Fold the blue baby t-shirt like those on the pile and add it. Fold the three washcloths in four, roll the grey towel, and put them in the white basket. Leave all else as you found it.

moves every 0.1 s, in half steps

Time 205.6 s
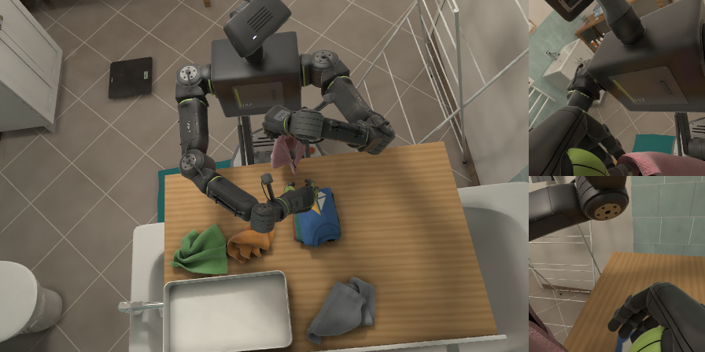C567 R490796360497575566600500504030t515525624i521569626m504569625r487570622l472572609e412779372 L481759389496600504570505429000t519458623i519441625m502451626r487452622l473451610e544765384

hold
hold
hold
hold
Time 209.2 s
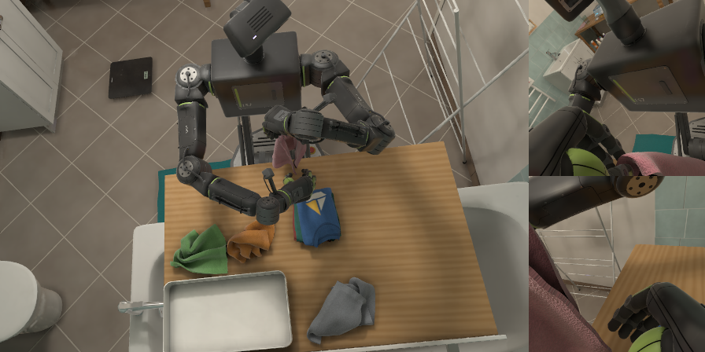C567 R488807373490572569599500514030t515525624i521569626m504569625r487570622l472572609e407790372 L481759389496600504570505429000t519458623i519441625m502451626r487452622l473451610e544765384

R495510513
R497506510
hold
hold
hold
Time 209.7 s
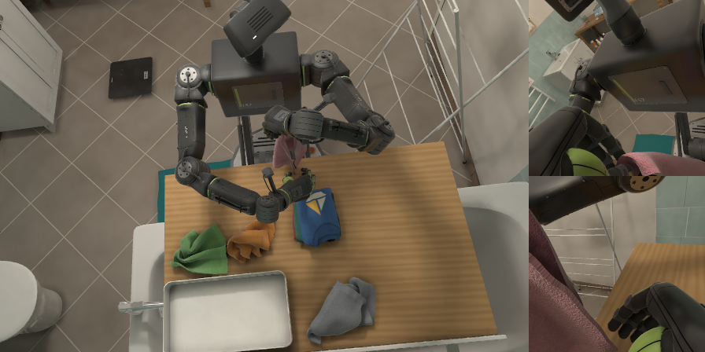C567 R488808374490572569599500514030t515525624i521569626m504569625r487570622l472572609e406791372 L481759388496600504570505429000t519458623i519441625m502451626r487452622l473451610e544765384

hold
R498498504t500504500i500493500m500495500r500495500l500495500
R498500504
R498500504i500493500m500495500r500495500l500495500
Rt500504501i500493500m500495500r500495500l500495500
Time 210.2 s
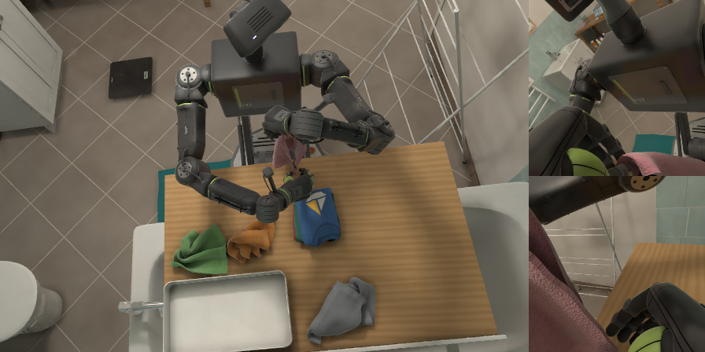C567 R488809374490572569599500514019t515528624i521562626m504564625r487564622l472567609e405791372 L481759389496600504570505429000t519458623i519441625m502451626r487452622l473451610e544765384

Ri500493500m500495500r500495500l500495500
Rt500504500i500493499m500495500r500495500l500495500
Rt500506499i500493499m500494499r500494500l500495500
Rt500507500i500494500m500494500r500495500l500494500
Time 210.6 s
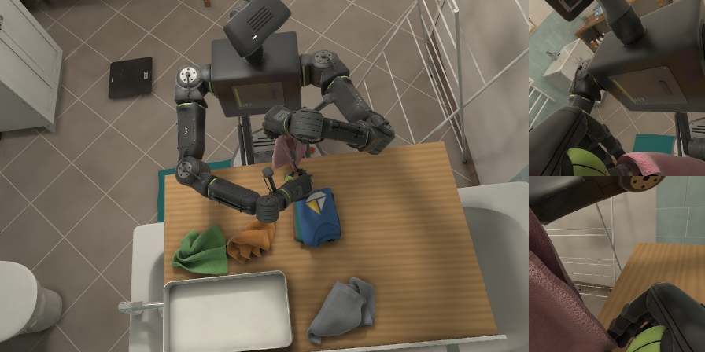C567 R488809374490572569599500514006t515534624i521553625m504557625r487558622l472560609e405791372 L481759389496600504570505429000t519458623i519441625m502451626r487452622l473451610e544765384

Rt500505500i500495500m500495500r500494500l501494500
Rt500505500i500494499m500495500r500494500l501494500
Rt500507500m500495500r500494500l500494500
Rm500495500r500494500l500495500
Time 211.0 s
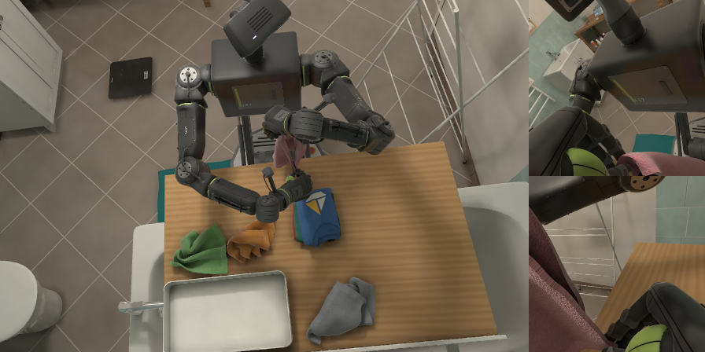C567 R488809374490572569599500514000t515537626i522551626m504551626r487550622l472552609e405791372 L481759389496600504570505429000t519458623i519441625m502451626r487452622l473451610e544765384

Rt500508499m500495500l500496500
Rt502519493i498490496m501496498
Rt504533485i497481492m501493496
Rt505542476i497475487m501490493
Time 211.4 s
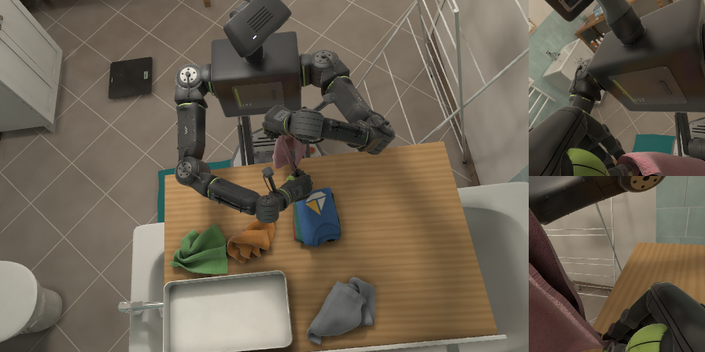C567 R488809374490572569599500514000t515542625i522551626m504546624r487547622l472549609e405791372 L481759389496600504570505429000t519458623i519441625m502451626r487452622l473451610e544765384

hold
Rm500494496
Rt505537478
hold
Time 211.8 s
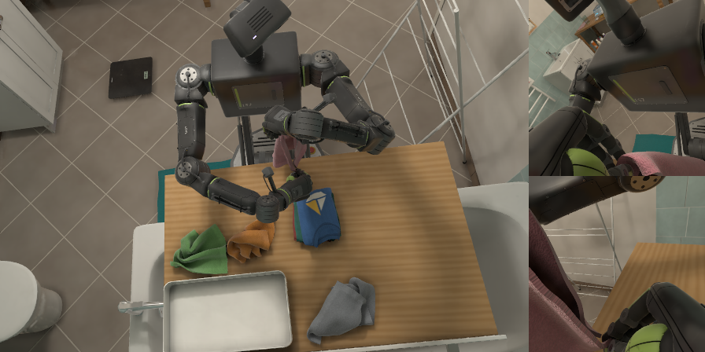C567 R488809374490572569599500514000t515544624i522551626m505544622r487547622l472549609e405791372 L481759389496600504570505429000t519458623i519441625m502451626r487452622l473451610e544765384

hold
hold
R497494494
R494488486
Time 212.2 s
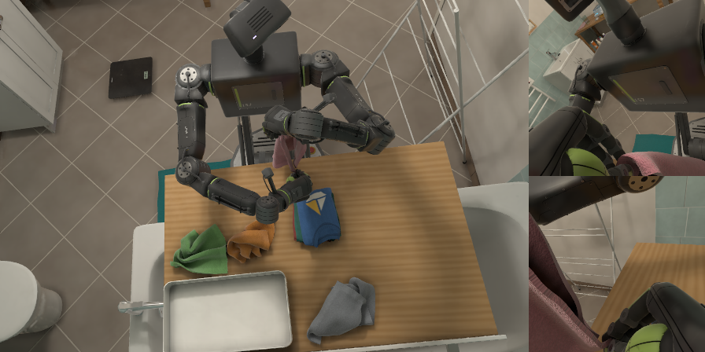C567 R487808373490572569599500514000t515544624i522551626m505544622r487547622l472549609e406791372 L481759389496600504570505429000t519458623i519441625m502451626r487452622l473451610e544765384

R493486483
R493486483
R493486483
R493486483
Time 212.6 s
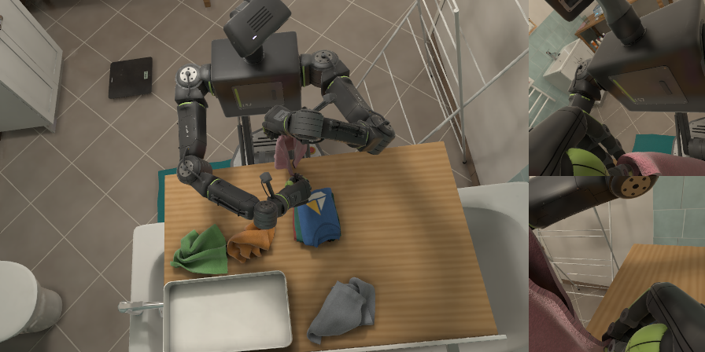C567 R486805369490572569599500514000t515544624i522551626m505544622r487547622l472549609e408789372 L481759388496600504570505429000t519458623i519441625m502451626r487452622l473451610e544765384

R495486484
R495486484e511484501
Re507486499
hold
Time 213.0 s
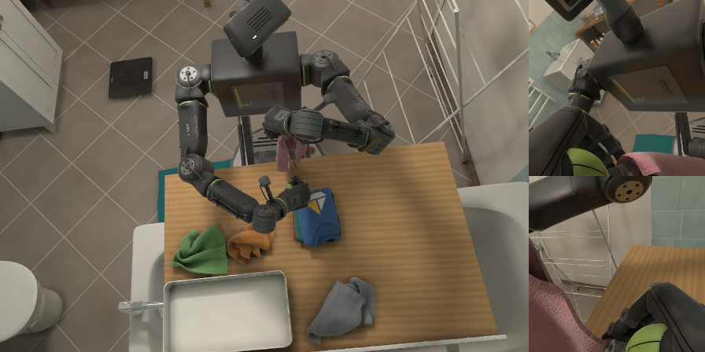C567 R486803366490572569599500514000t515544624i522551626m505544622r487547622l472549609e410786372 L481759388496600504570505429000t519458623i519441625m502451626r487452622l473451610e544765384

hold
hold
R497498501
hold
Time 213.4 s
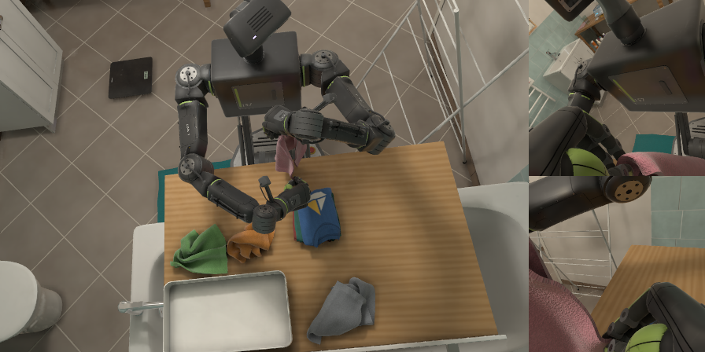C567 R486804366490572569599500514000t515544624i522551626m505544622r487547622l472549609e410786372 L481759389496600504570505429000t519458623i519441625m502451626r487452622l473451610e544765384

hold
hold
hold
hold
hold
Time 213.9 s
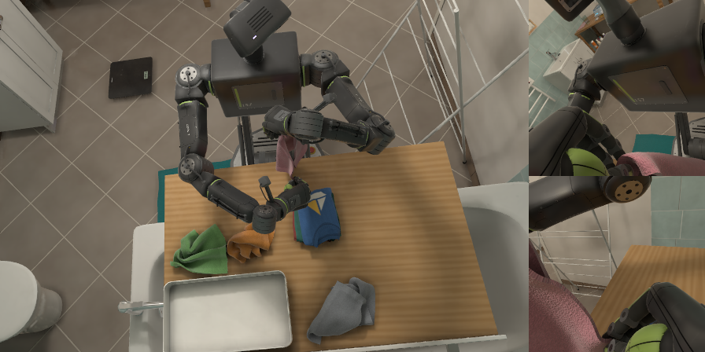C567 R486804366490572569599500514000t515544624i522551626m505544622r487547622l472549609e410786372 L481759389496600504570505429000t519458623i519441625m502451626r487452622l473451610e544765384

hold
hold
hold
hold
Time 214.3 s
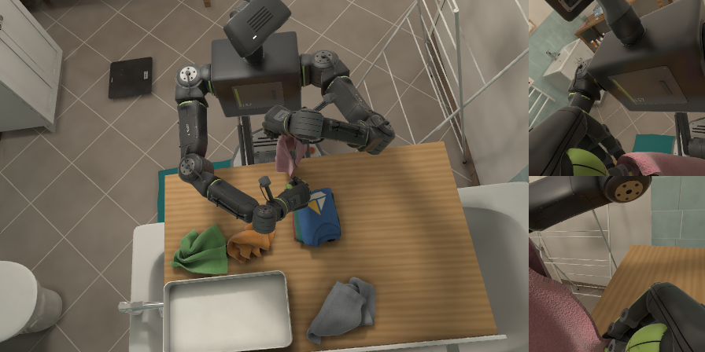C567 R486804366490572569599500514000t515544624i522551626m505544622r487547622l472549609e410786372 L481759389496600504570505429000t519458623i519441625m502451626r487452622l473451610e544765384

hold
hold
hold
R499498502498504499500 L508500502500496500500
R501500503496506500500 L517502502500492500500
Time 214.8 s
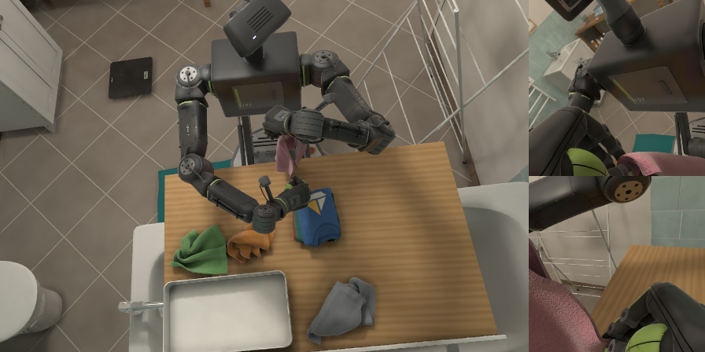C567 R486804365491572569599500513000t515544624i522551626m505544622r487547622l472549609e409786372 L481759388496600504571505430000t519458623i519441625m502451626r487452622l473451610e545766384

R501500503493508501500 L521502502500488500500
R502500501493508501500 L526502503500488500500
R502500501493510501500 L529502502499488502500
R503498504492510502500 L529504502499486502500
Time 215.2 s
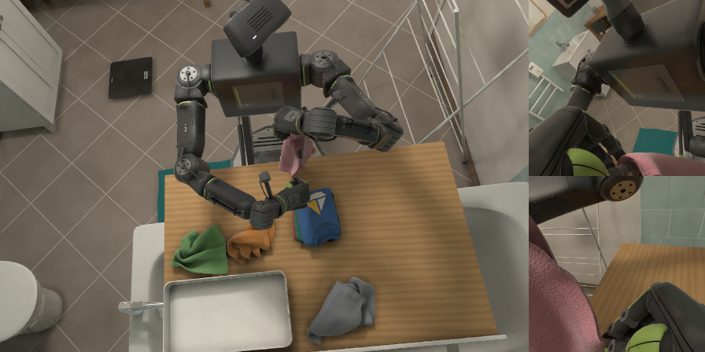C567 R487804365494575565600502507000t515544624i522551626m505544622r487547622l472549609e406786372 L487760388495600503577506436000t519458623i519441625m502451626r487452622l473451610e552768387

R503498504492510502500 L530504503502484501500
R504498505492512502500 L533504502502484501500
R504496505490512501500 L535504503499484502500
R504494505490512501500 L535504503499484502500
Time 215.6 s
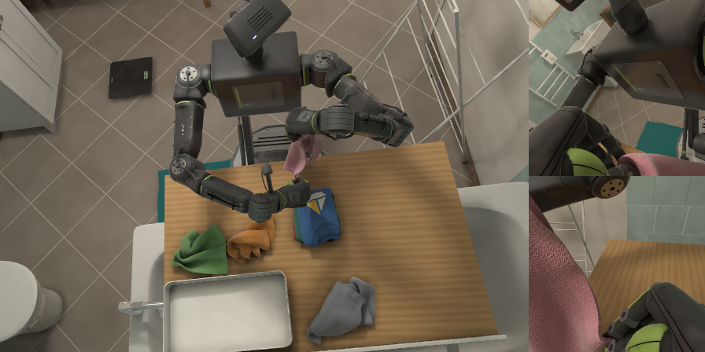C567 R488804366498580561600504498000t515544624i522552626m505544622r487547622l472549609e402785372 L495762388493600503584507446000t519458624i519441625m502451626r487452622l473451610e560771392

R504494505490514501500 L538504502500482500500
R506494506490514501500 L538504500500480500500
R508494507490514501500 L540504501499480502500e543508539
R508492507490514501500 L542504502499480502500
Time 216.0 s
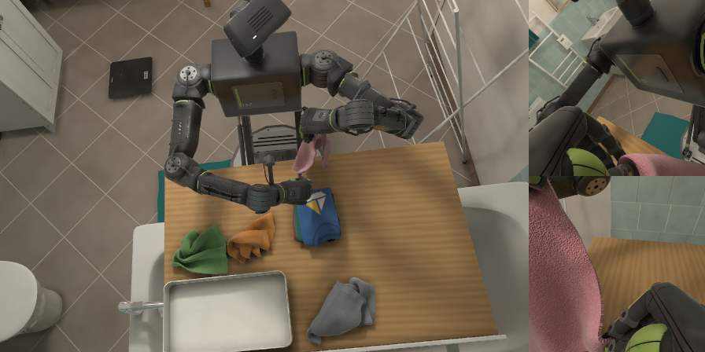C567 R491804366503584554599505487000t515544624i522552626m505544622r487547622l472549609e399782372 L504763388491600501591508459000t519458623i519441625m502451627r487452622l473451610e569773400

R509490509489514503500 L542506502501480503500
R509490509489516503500 L542506502501480503500
R511488508488516501500 L545506501500480500500
R511486508488516501500e492468502 L545506501500480500500
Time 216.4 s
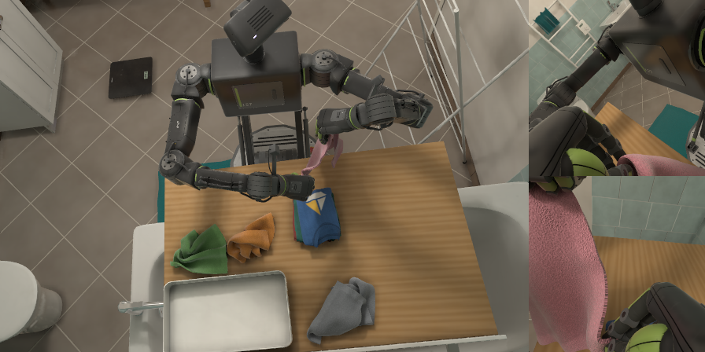C567 R493802367507588547597505476000t515544624i522552626m505544622r487547622l472549609e396778372 L514765388489599500596510473000t519458623i519441625m502451627r487452622l473451610e577776409

R512486511487516502500e496466503 L545506501499478502500e532506549
R514484512487516502500 L546504502499478502500
R517482514487516502500 L546504502499478502500
R517484514489516503500 L546508502502478501500
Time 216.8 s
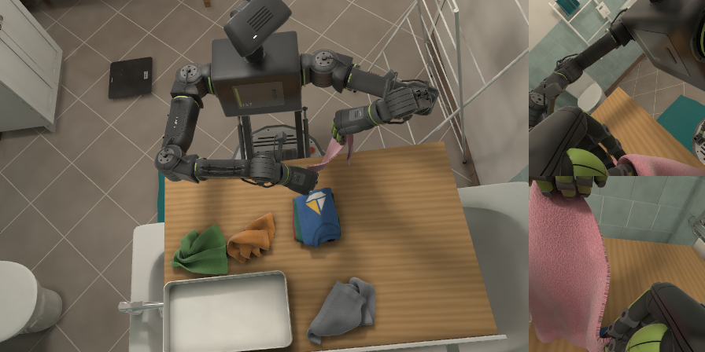C567 R497799369511592537593504464000t515545624i522552626m505544622r487547622l472549609e396771372 L525767388488599498599512490000t519458623i520441625m502451627r487452622l473451610e584778420

R517482514489516503500 L546506502502478501500
R517482514487516502500 L546506502499478502500
R519480515487516502500 L546506502499478502500
R520480518488514501500 L545506501499478502500
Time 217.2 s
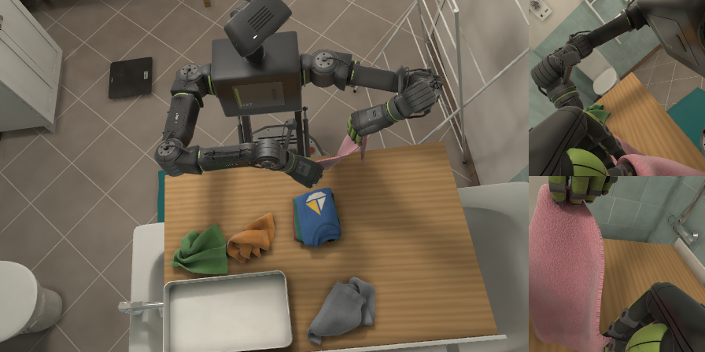C567 R502796371512595527588502452000t515545624i522552626m505544622r487547622l472549609e399763374 L536769388486599497599514507000t518458623i520441625m502451627r487452622l473451610e588779432

R522478519488514501500 L545506501499478502500
R523478517487516502500 L545506501500478500500
R524478515489516503500 L545504501500480500500
R523478517489516503500 L545504501499480502500
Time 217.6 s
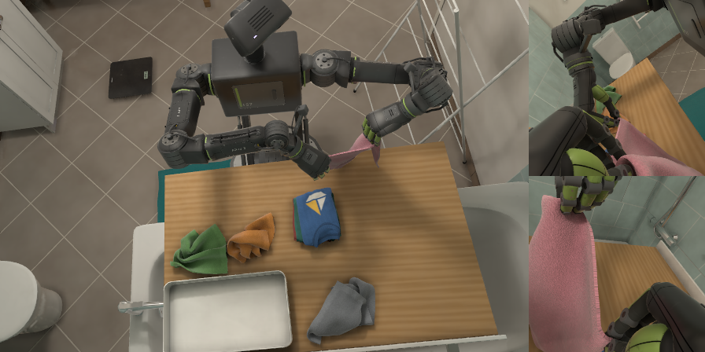C567 R507792374513597518583499444000t515545624i522552626m505544622r487547622l472549609e404755376 L545770388486599494597515521000t518458623i520441625m502450627r487452622l473451610e591779442

R525478518490514501500 L542506502501480503500
R526478519488514501500e537458520 L541506504501480503500
R525478516487514502500e540454524 L540504501499480502500
R525478518489514503500e540450531 L538504500500480500500
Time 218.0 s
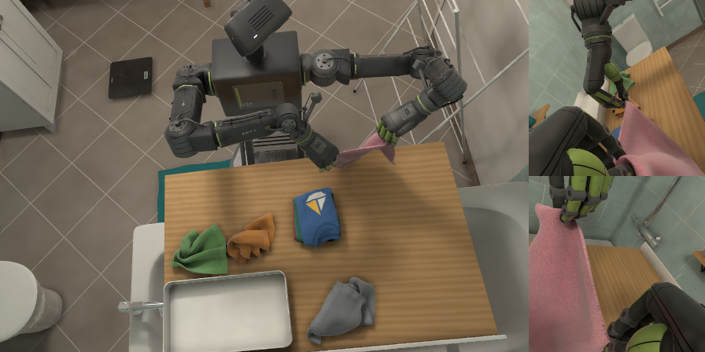C567 R514787377513599507575495434000t515545624i522552626m505544622r487547622l472549609e411746380 L556772388485598492591517537000t518458623i520441625m502450627r487452622l473451610e592778452

R525478516490514501500e540448535 L538504502500482500500
R525478516490512501500e540456535 L537504504500482500500
R525478516492512502500e542468532 L535502503499482502500
R525482516492512502500 L531504501499484502500
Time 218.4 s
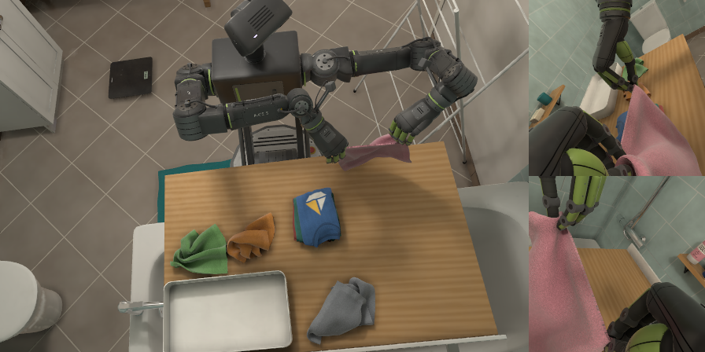C567 R520783380511599499568492427000t515545624i522552626m505544622r487547622l472549609e420736387 L565774388485598490585519549000t518458623i520441625m502450627r487452622l473451610e592777459

R524482515493510501500 L531504501500486500500
R522482514493510501500 L530502500500486500500
R521482511493510501500 L527502501500486500500
R521484511493510501500t505535479e540496519 L527502501500486500500
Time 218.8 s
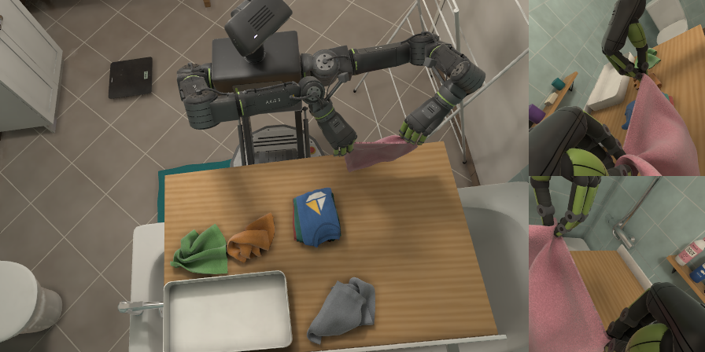C567 R526779382510599493562488423000t515545624i522553626m505544622r487547622l472549609e428733393 L572775388485598488579519558000t518458623i520441625m502450627r487452622l473451610e591776464

R518484512493508501500e538504514 L524502502500488500500
R517486511495506502500e533506511 L518502501500490500500
R508492507496504500500 L509500500500494500500
hold
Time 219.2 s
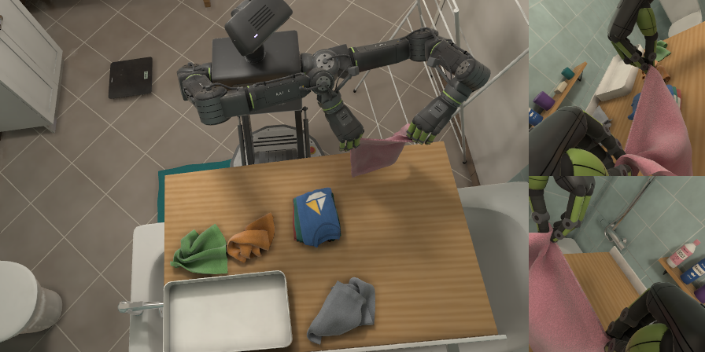C567 R530777384509599488559485420000t515546624i522553626m505544622r487547622l472549609e434733395 L576776388485598487575520564000t518458623i520441625m502449627r487452622l473451610e591775466

hold
L498496499
hold
hold
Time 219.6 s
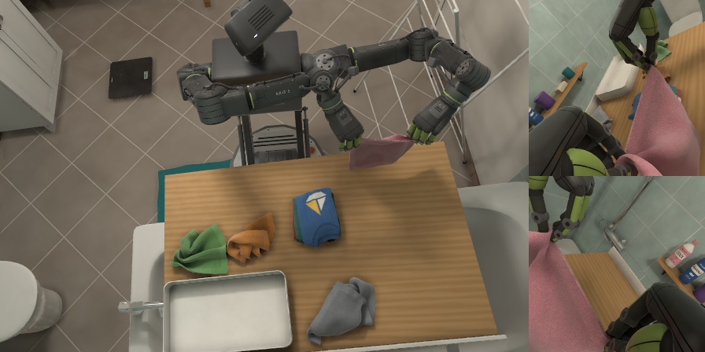C567 R530777384509599488558485420000t515546624i522553626m505544622r487547622l472549609e434733395 L576776388485598487575520564000t518458623i520441625m502449627r487452622l473451610e591775466

hold
R496498500
hold
hold
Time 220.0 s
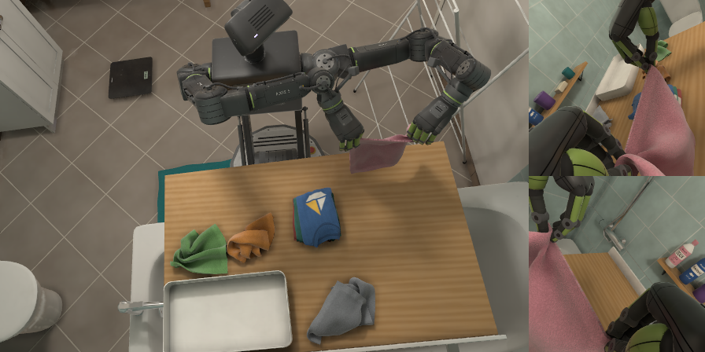C567 R530777384509599488558485420000t515546624i522553626m505544622r487547622l472549609e434733395 L576776388485598487575520564000t518458623i520441625m502449627r487452622l473451610e591775466

hold
hold
hold
hold
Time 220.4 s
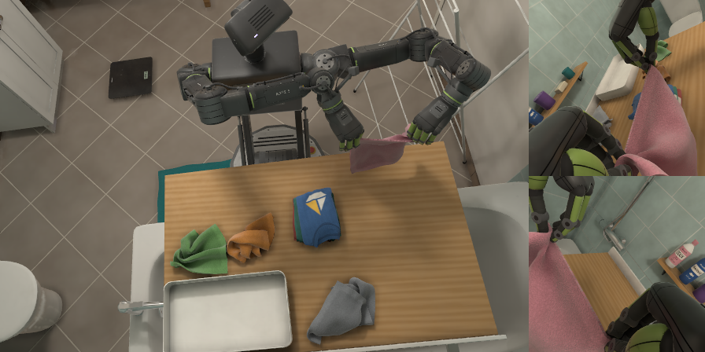C567 R530777384509599488558485420000t515546624i522553626m505544622r487547622l472549609e434733395 L576776388485598487575520564000t518458623i520441625m502449627r487452622l473451610e591775466

hold
hold
hold
hold
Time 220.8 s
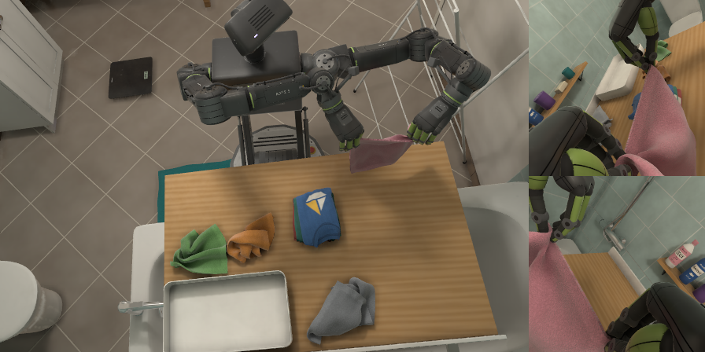C567 R530777384509599488558485420000t515546624i522553626m505544622r487547622l472549609e434733395 L576776388485598487575520564000t518458623i520441625m502449627r487452622l473451610e591775466

hold
hold
hold
hold
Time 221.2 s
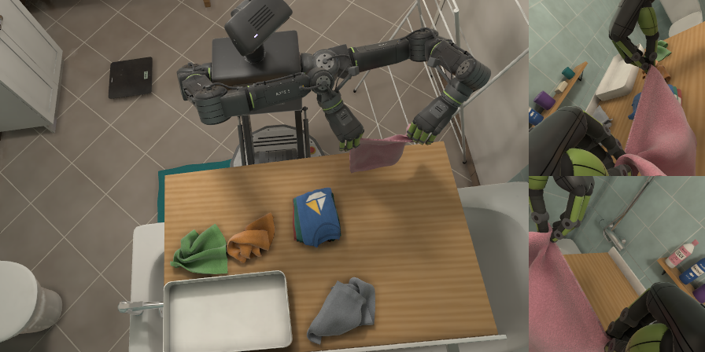C567 R530777384509599488558485420000t515546624i522553626m505544622r487547622l472549609e434733395 L576776388485598487575520564000t518458623i520441625m502449627r487452622l473451610e591775466

hold
hold
hold
hold
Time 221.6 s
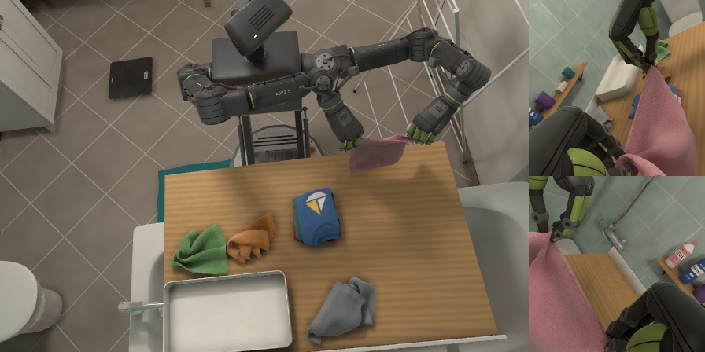C567 R530777384509599488558485420000t515546624i522553626m505544622r487547622l472549609e434733395 L576776388485598487575520564000t518458623i520441625m502449627r487452622l473451610e591775466

hold
hold
hold
hold
